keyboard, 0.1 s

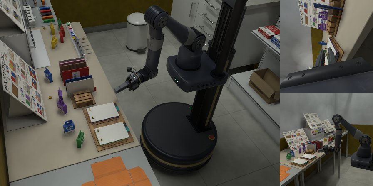R -45 1107 1203, -81 21 -55, -5 91 41, 14. Base. Camera 1182, 5 68 73, 100 -7 0

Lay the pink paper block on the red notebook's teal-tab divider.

> a10 w14 i4 j2
